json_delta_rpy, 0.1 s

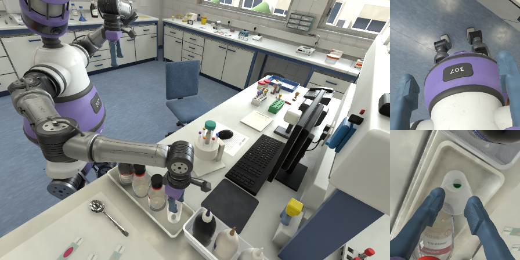R 570 -583 1032, 0 0 -100, -50 -86 0, 27. L 307 -29 1295, 0 0 -100, 0 -100 0, 100. Camera 531 -937 1609, 15 78 -61, 99 -10 11

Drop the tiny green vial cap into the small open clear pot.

{"right": {"position": {"x": -3.3, "y": 4.2, "z": 17.5}}}
